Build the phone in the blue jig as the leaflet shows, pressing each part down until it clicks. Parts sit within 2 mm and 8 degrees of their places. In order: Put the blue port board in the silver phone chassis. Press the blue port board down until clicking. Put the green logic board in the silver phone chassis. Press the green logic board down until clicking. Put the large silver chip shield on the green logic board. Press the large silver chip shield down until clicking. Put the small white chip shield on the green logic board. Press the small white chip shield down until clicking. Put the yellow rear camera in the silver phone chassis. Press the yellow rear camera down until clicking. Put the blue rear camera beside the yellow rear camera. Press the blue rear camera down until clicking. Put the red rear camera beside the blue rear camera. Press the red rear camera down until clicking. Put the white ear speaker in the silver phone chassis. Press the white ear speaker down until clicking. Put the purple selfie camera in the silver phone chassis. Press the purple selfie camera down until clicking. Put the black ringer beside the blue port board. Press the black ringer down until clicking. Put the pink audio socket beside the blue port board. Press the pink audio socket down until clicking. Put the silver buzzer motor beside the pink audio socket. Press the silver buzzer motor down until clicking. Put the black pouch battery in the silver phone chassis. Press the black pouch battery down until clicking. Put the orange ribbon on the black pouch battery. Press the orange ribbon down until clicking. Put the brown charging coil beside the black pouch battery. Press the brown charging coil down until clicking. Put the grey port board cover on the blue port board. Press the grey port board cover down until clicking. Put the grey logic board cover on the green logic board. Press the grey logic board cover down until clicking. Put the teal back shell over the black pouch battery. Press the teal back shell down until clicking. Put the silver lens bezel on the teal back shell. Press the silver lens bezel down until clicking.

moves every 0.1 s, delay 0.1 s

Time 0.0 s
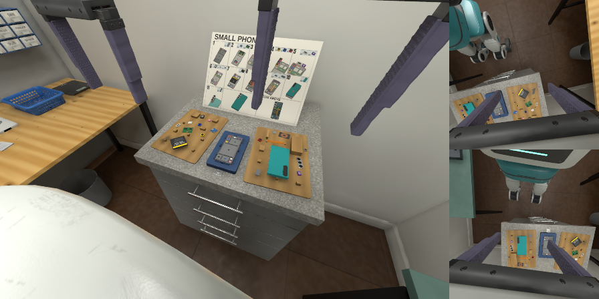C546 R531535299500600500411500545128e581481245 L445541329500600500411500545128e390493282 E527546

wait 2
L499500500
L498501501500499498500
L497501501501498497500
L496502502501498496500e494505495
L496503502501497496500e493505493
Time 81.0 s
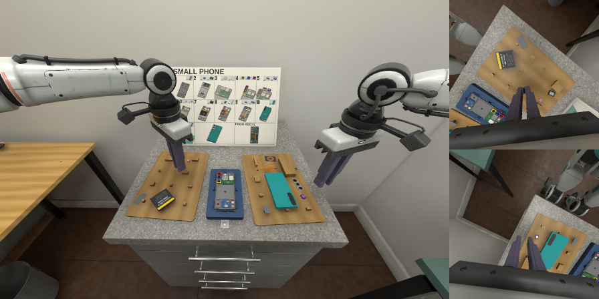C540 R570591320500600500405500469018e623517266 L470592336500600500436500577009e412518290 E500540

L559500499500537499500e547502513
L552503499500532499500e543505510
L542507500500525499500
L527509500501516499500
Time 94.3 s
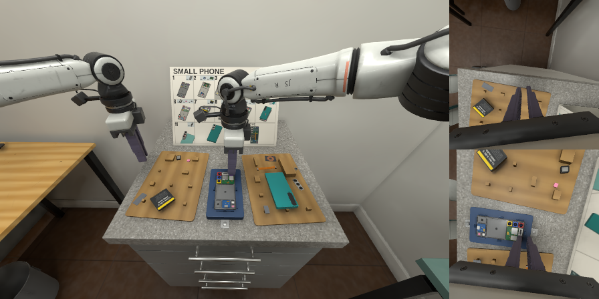C540 R508598338500600500502500600015e567512295 L435591345500600500474500597014e395521281 E500540

hold
hold
R515493501500497500500 L507501504500500500513
R532487502500494500500 L515502508
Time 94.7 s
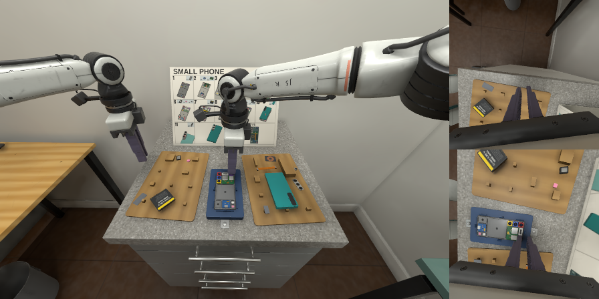C540 R508597338500600501501499600015e567511295 L436591345500600500474499597014e395521281 E500540

R546488504500491500500 L522502511
R554493504499489500500e540496489 L526502513
R557497504499487500500e541498487 L529502514
R557498504500486499500 L530502515
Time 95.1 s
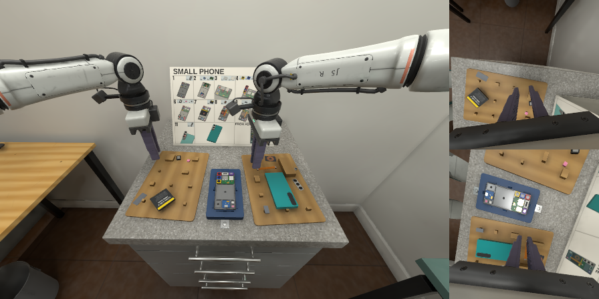C540 R530592340499600500486499599015e582509291 L446591350500600500474500597027e403522287 E500540

R558498503500486499500 L529503515
R557498503499486499500 L527504514
R555498504499487499500 L523504512500500499500
R551498504500489499500 L518506510
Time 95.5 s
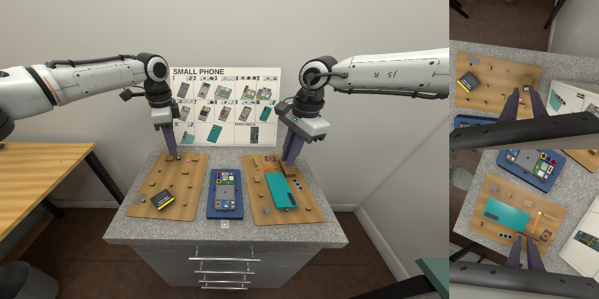C540 R555592341500600500465500594015e600511285 L458593357500600500474500597027e415524293 E500540

R538498503500493500500e517501488 L513506507
R525497502500496500500e509498492 L508506504
R512498501500498499500e504500497 L503504502
R503500500 L501501501
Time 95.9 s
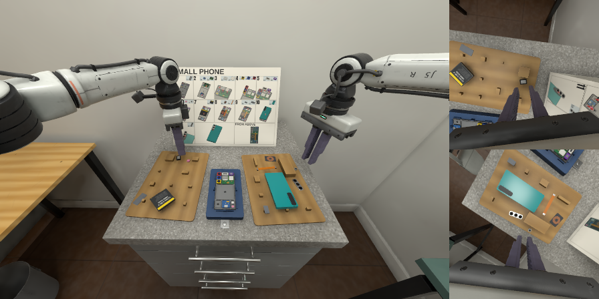C540 R570591343499600500456500590015e609512279 L463595359500600500474500597027e422526296 E500540

hold
hold
L493506498500502501500
L488511496500503501500e490499497
L491513497e491501497
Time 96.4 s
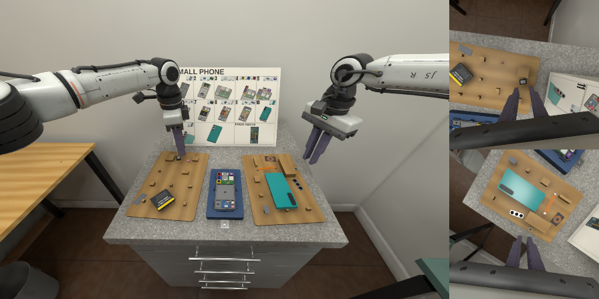C540 R570591343500600500456500590015e609513279 L462597359500600500476500597027e422526296 E500540

L497511499
L501511500
L501508501
L500504500
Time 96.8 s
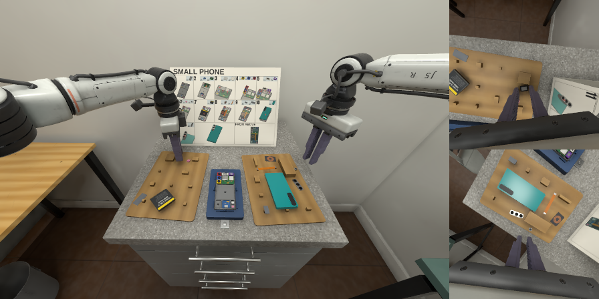C540 R570591343500600500456500590015e609512279 L460602358500600500477500597027e420528296 E500540

hold
hold
hold
L500500500500500500492
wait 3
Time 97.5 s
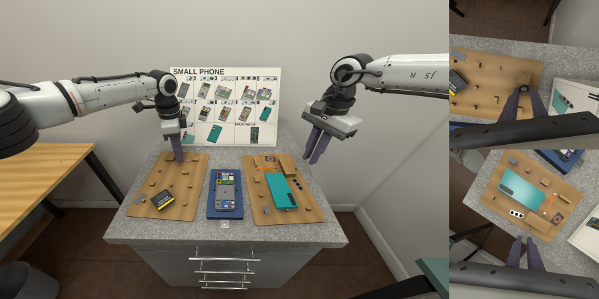C540 R570591343500600500456500590015e609513279 L460603358500600500477500597027e420528296 E500540

hold
hold
L500499500
L500498500
L500490499
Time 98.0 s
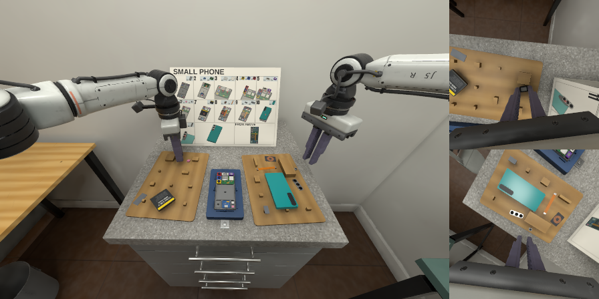C540 R570591343500600500456500590015e609513279 L460603358500600500477500597021e420528296 E500540

L502478498500501500500
L511474487500502500500
L524481470500504500500
L532490458500506500500e491484493
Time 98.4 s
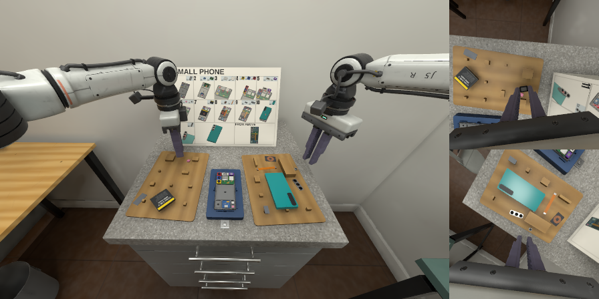C540 R570591343500600500456500590015e609513279 L464594354500600500479500598021e419524295 E500540

L536496453500507500500
L538499451499507500500
L538500451499507499500
L538501451499507499500e509493501
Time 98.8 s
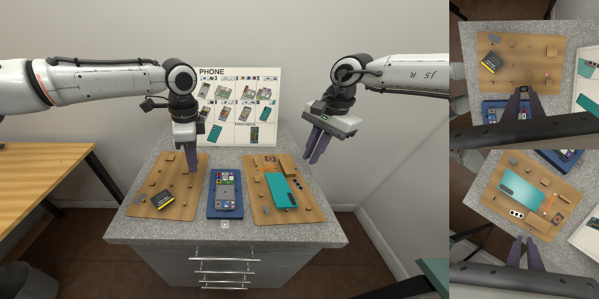C540 R570591343500600500456500590015e609513279 L480592333499600501490499599021e417519293 E500540

L538501451499507500500e515491502
L534503456499506500500e518493503
L528506464499505499500e516499504
L518509476499503499500
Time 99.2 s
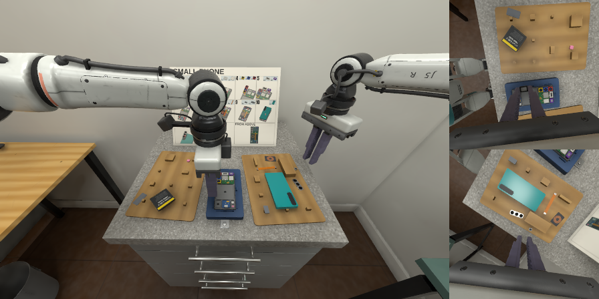C540 R570591343500600500456500590015e609512279 L495593313499600501499499600021e423515294 E500540

L508510490
L502508498
L500504500500501500500
hold
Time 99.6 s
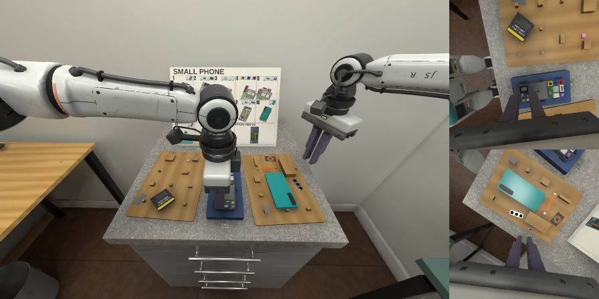C540 R570591343500600500456500590015e609512279 L499597309500600500501500600021e426517295 E500540

hold
hold
L500501501499499500500
L500503501
L500504500
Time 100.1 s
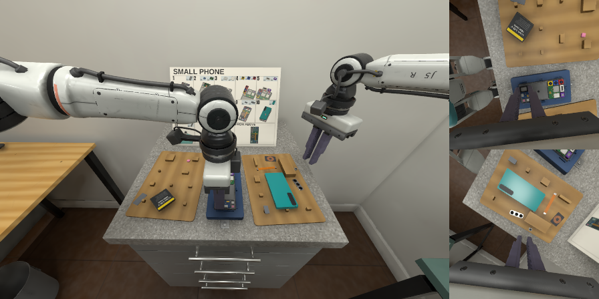C540 R570591343500600500456500590015e609512279 L499597309500600500501500600021e426517295 E500540

L500504500
L500503500
L500503500
hold
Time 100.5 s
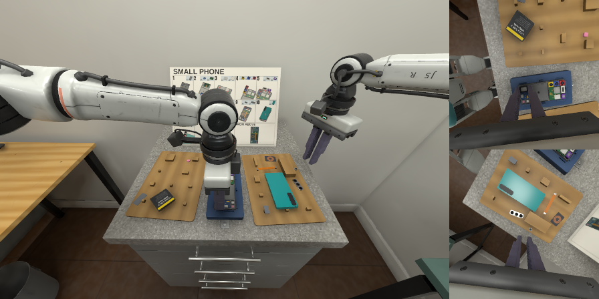C540 R570591343500600500456500590015e609512279 L499598309500600500501500600021e426518295 E500540

hold
L500500500500500500505
hold
hold
hold
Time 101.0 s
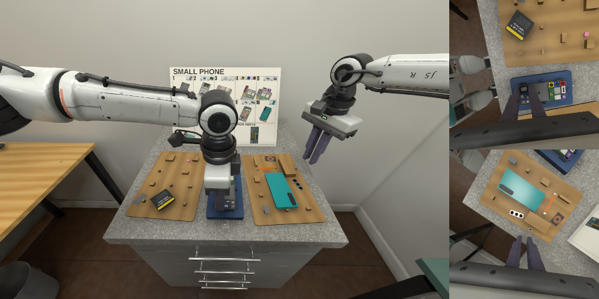C540 R570591343500600500456500590015e609512279 L499599309500600500501500600026e426519295 E500540

hold
L500498500
L499496501501500500500
L498497508
L497500514
